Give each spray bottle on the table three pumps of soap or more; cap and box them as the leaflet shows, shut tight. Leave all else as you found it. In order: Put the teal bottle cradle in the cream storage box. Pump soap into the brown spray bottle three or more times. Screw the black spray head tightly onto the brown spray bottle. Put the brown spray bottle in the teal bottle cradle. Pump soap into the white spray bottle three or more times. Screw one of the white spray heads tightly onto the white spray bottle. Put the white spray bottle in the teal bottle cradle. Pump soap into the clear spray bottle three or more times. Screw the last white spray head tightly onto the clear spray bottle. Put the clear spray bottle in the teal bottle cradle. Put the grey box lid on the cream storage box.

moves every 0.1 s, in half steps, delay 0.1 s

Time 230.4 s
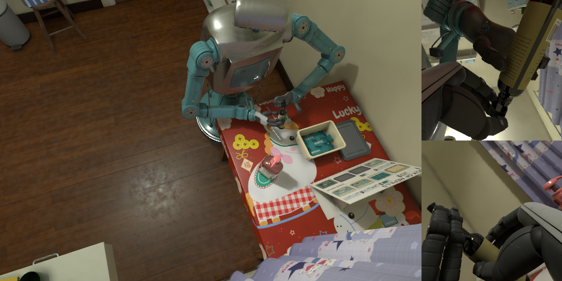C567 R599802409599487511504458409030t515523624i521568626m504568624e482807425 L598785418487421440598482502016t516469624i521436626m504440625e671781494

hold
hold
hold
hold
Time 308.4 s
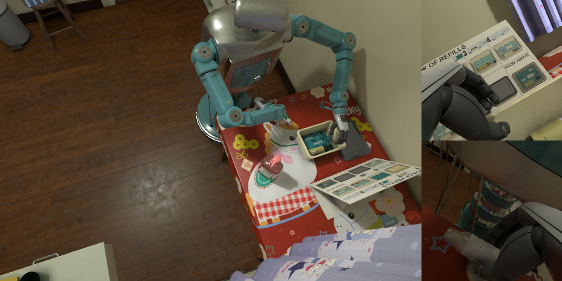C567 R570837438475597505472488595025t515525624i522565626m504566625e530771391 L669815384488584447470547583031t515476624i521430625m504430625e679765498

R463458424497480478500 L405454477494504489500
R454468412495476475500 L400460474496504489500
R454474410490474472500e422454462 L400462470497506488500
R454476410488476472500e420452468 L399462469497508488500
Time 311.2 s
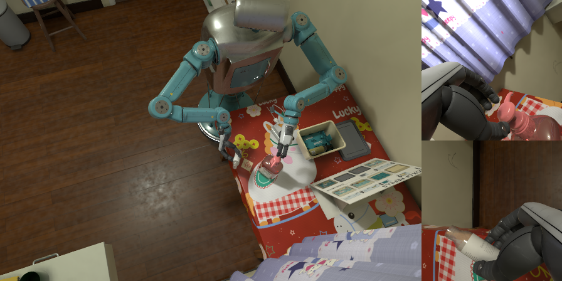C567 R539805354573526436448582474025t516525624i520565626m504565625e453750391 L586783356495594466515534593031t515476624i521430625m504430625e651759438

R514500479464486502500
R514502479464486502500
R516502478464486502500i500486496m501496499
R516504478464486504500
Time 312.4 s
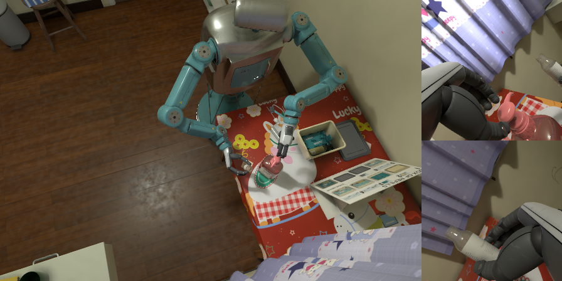C567 R552806341591491460464529411025t516526624i521565626m505566625e463762388 L586783356495594466515534593031t515476624i521430625m504430625e651759438

R528510480468482513500
R530508479470482513500
R530510479470480513500
R532510479470480513500t500520494m500495498
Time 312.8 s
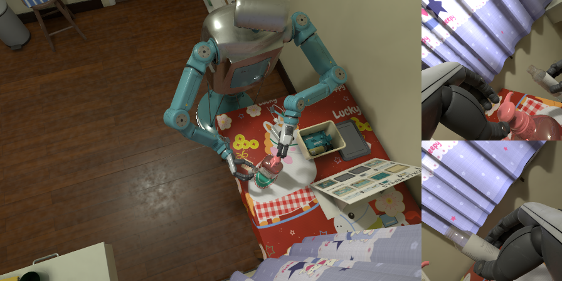C567 R558808338596492475475505403025t516526624i521565626m505566625e470764386 L586783356495594466515534593031t515476624i521430625m504430625e651759438

R534512478470480515500
R534512478470480515500
R534510478470480515500
R535510480472480514500t503519495m500494498
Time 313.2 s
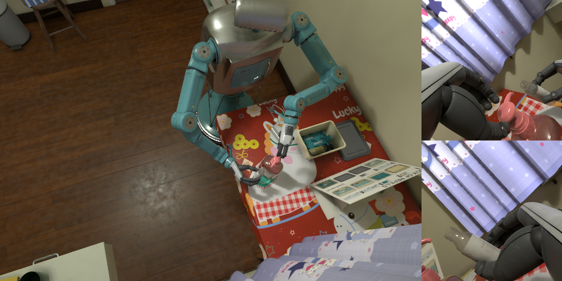C567 R565811334600498491491481402025t514526624i521565626m505566625e479767384 L586783356495594466515534593031t515476624i521430625m504430625e651759438

R524506489482488510500
R509502496
R500500500500500502500
hold
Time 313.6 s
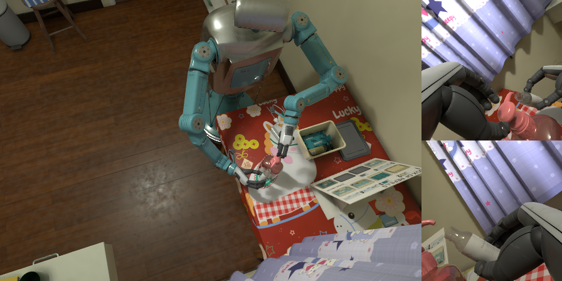C567 R570812332600504501502468405025t514526624i521565626m504566625e486768383 L586783356495594466515534593031t515476624i521430625m504430625e651759438

hold
R501494504 L498518498t500505500i500495500m500495500
R504486507 L495532497
R504482507 L496526499
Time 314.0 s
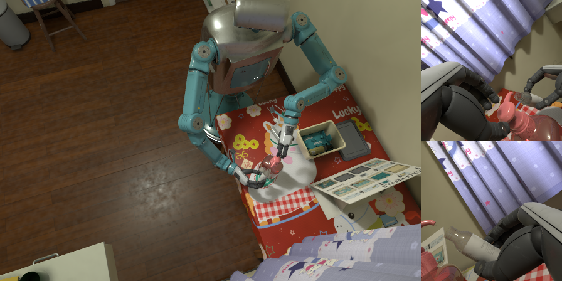C567 R570812332600505501502468405025t514526624i521565626m504566625e485768382 L586784356495594466515534593032t515477624i521430625m504430625e650759438

R504484507 L500510498
R503492505 L500514500
R502504502 L500526500
R500512500 L500532500
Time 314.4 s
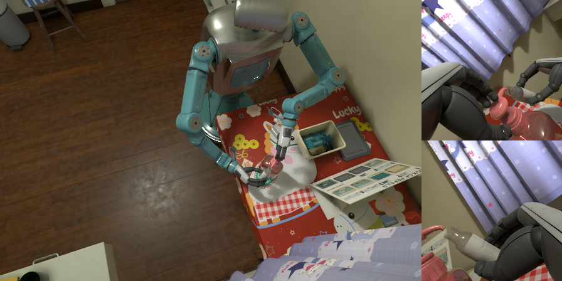C567 R571809333600505501502468405025t514526624i521565626m504566625e484766382 L585788355495594466515534593041t515481624i521426625m504425625e650762438

R500514498 L500534500
R500512498 L500532502m501500501
R500510498 L502530502504500501500
L502526502
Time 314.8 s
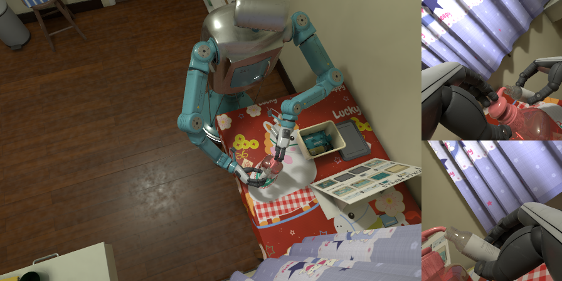C567 R571811333600505501502468405025t514526624i521565626m504566625e485767383 L585791355495593464515536592041t515481624i521425625m504424624e649765439

hold
Lm500502502
L500520500
R502494498 L500508500
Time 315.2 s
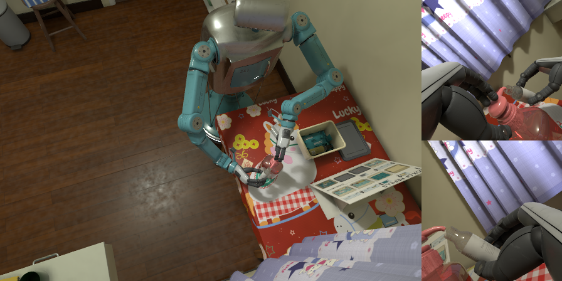C567 R571812333600505501502468405025t514526624i521565626m504566625e485768383 L586792355494593464515537592042t515481624i521425625m504424624e650765440

R502488500 L500496498m500503502e500484492
R500484500t504520494 L500486498m501503502e500478490
R500486498 L500480498
R500490498 L498486500
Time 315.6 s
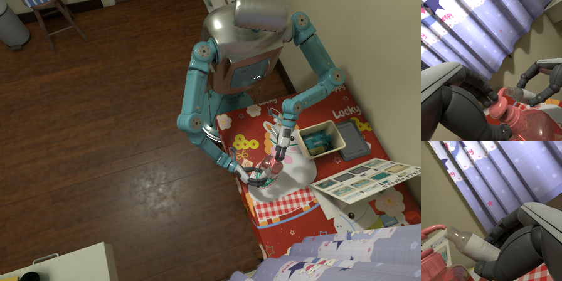C567 R571810334600505501502468405025t515526624i521565626m504566625e484766382 L586789355494593465515536592041t515481624i521425625m504425625e650763439

R500498500 L498498500
R500504500 L500512500m499499499
R500508500 L500526500
R500512500 L500536500m499498499
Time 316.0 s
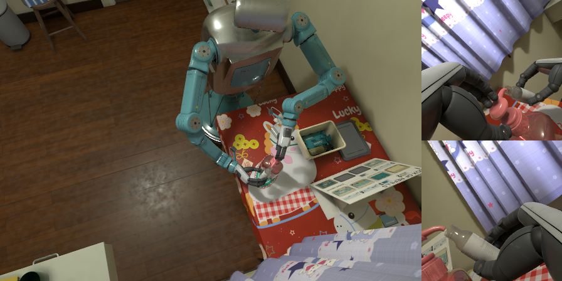C567 R571809333600505501502468405025t516526624i521565626m504566625e483766382 L585788355494594466515535593040t515481624i521425625m505427626e650762438

R500514500 L502536500
R500512498t501519494 L502532502
R499510496 L504530501
Lm500500502
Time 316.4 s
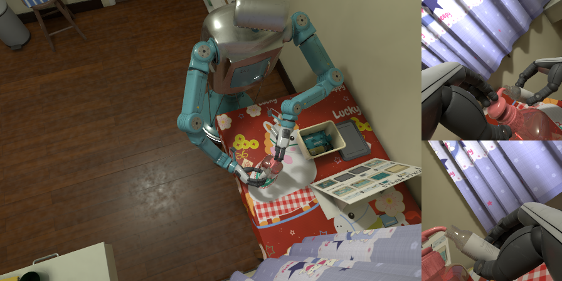C567 R571811333600505501502468405025t516526624i521565626m504566625e485767383 L585791355494593464515536592042t515481624i521425625m504425624e650764439

hold
hold
Lm500501503
R502496500 L502510500
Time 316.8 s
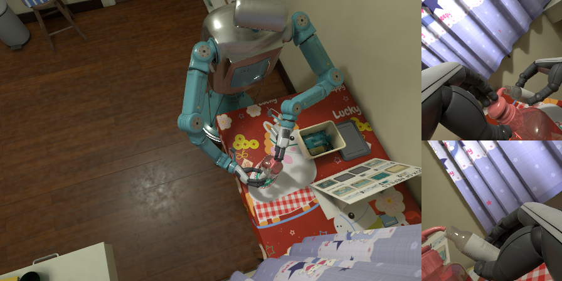C567 R571812333600505501502468405025t515526624i521565626m504566625e485768383 L585792355494593464515537592042t515481624i521425625m504424624e650765439

R502488500 L502496498m500501503
R502484498 L502486498m500501503
R500488498 L502480498
R500492500 L502488500
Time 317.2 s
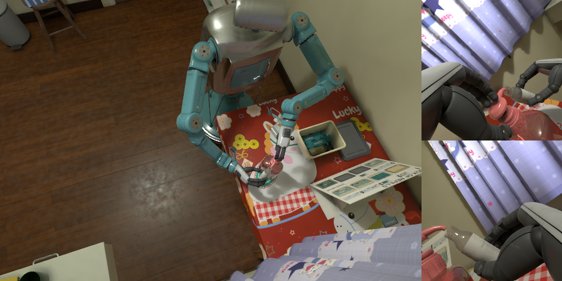C567 R571810333600505501502468405025t515526624i521565626m504566625e484767382 L585789355494593465515536592041t515481624i521425625m504426626e650763439

R500498500 L502500500
R500504500 L500512500m500500498e500498500
R500510500 L500526500e500506502
R500512500 L500534500m500500498e499514504
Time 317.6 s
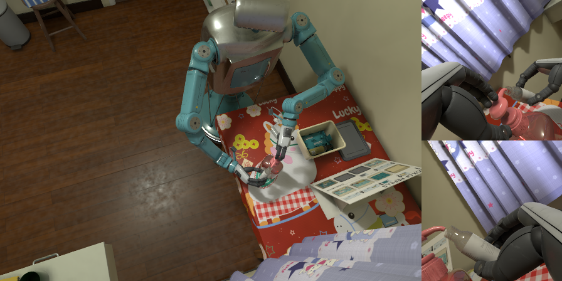C567 R571809333600505501502468405025t515526624i521565626m504566625e483766382 L585788355494594466515535593041t515481624i521425625m504425627e650762438

R500512500 L500536500e497516505
R500512498 L502532502
R500512498 L502530502
L502528502
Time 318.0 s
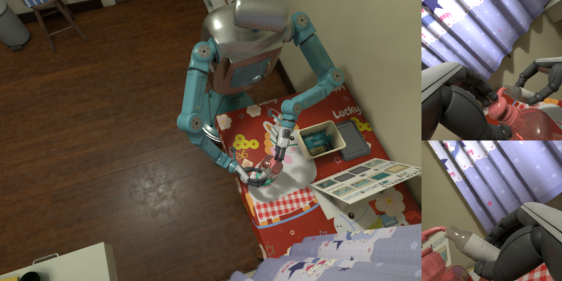C567 R571811333600505501502468405025t515526624i521565626m504566625e485768383 L585791355494593464515536592042t515481624i521425625m504424624e650764439

Lm500503502
hold
L502520502
R500494498 L502508500m500504502
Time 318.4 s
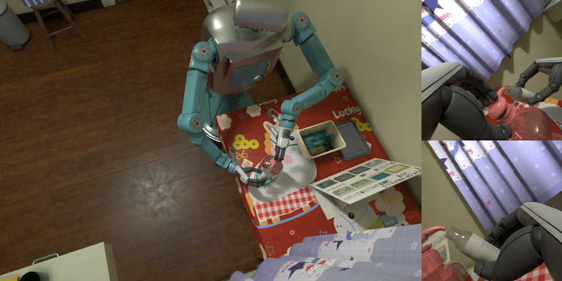C567 R571812334600505501502468405025t515526624i521565626m504566625e485768383 L585792355494593464515537592042t515481624i521425625m504423624e650764439

R502488498 L500496498
R502486498 L500486498
R500488500 L500482500m500504501
R500492500 L500488500m500503501
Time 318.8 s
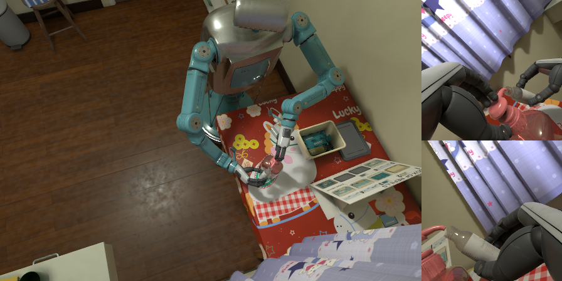C567 R571810333600505501502468405025t515526624i521565626m504566625e484767382 L585789355494593465515536592041t515481624i521425625m504425626e650763438

L500498500
R500502500 L500512500
R500508500 L500526500m500500499
R500512500 L500536500m500499499
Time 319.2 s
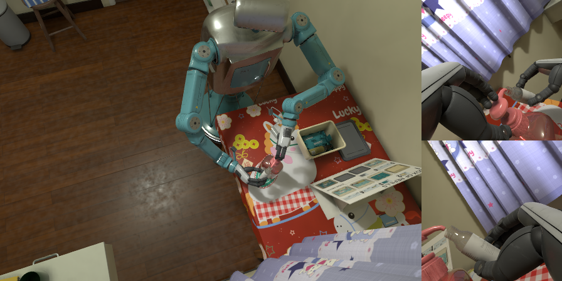C567 R571809333600505501502468405025t515526624i521565626m504566625e483766382 L585788355494594466515535593040t515481624i521425625m504427626e650762438

R500514500 L502536502
R500514498 L502534502
R499512496 L502530502m500500501
L502526502
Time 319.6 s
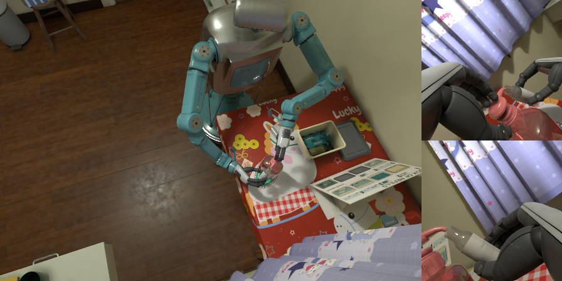C567 R571811334600505501502468405025t515526624i521565626m504566625e484768383 L585791355494593464515536592041t515481624i521425625m504425624e650765439

hold
L502524500m501501502
L502520500
R500494498 L502510500
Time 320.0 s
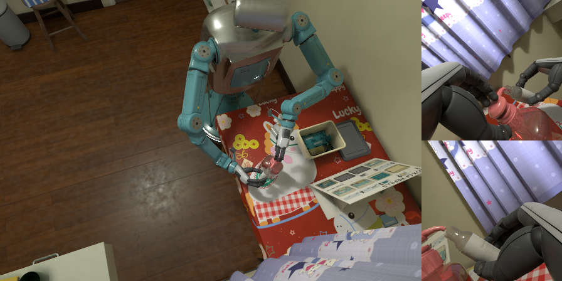C567 R571812333600505501502468405025t515526624i521565626m504566625e485768383 L585792355494593464515537592042t515481624i521425625m504425624e650765440

R502488500 L500496498e500484492
R502486500 L500486498m500501502e500478490
R500488500 L500480498
L500488500m499500502
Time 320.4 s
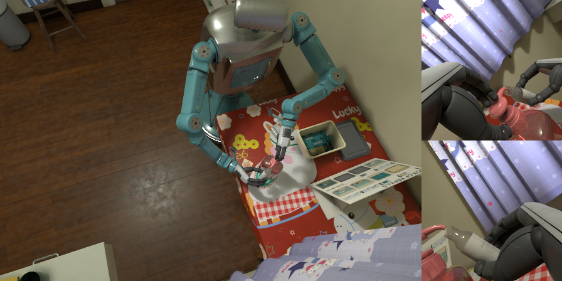C567 R571810333600505501502468405025t515526624i521565626m504566625e483767382 L585789355494593465515536592041t515481624i521425625m505426625e650762438

R500496500 L500496500m499500501
L500498500m500500499
hold
hold
